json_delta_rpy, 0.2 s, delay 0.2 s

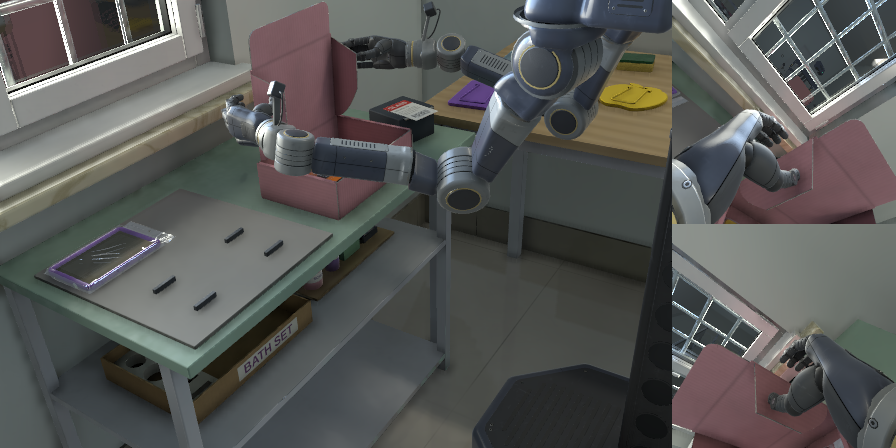R 681 -108 234, 46 89 0, 89 -46 -1, 51, tips 15 14 124, 21 79 125, 4 79 125, -12 80 122, -27 82 109. L 681 216 234, 47 -88 0, -88 -47 0, 50, tips 15 -14 124, 21 -79 125, 4 -79 125, -12 -80 121, -27 -82 110. Base. Camera -271 1224 747, 53 -68 -51, -82 -57 -7

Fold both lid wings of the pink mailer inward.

{"right": {"position": {"x": 3.9, "y": 9.2, "z": -0.2}, "rotation": {"roll": 0.0, "pitch": 0.2, "yaw": 8.0}, "grip": 0.54}, "left": {"position": {"x": 4.5, "y": -8.8, "z": -0.6}, "rotation": {"roll": 0.4, "pitch": -0.2, "yaw": -8.0}, "grip": 0.55}}
